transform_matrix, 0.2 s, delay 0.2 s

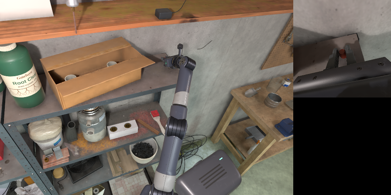R 227 -655 1497, 61 -67 -42, -73 -68 1, 21. Camera 115 400 2204, 13 -69 -71, -96 -26 8
matrix: 0.288 -0.735 0.614 0.227 -0.304 -0.678 -0.669 -0.655 0.908 0.006 -0.418 1.497; gripper: 0.021

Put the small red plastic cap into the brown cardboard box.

matrix: 0.288 -0.735 0.614 0.195 -0.303 -0.678 -0.669 -0.621 0.909 0.007 -0.418 1.524; gripper: 0.016
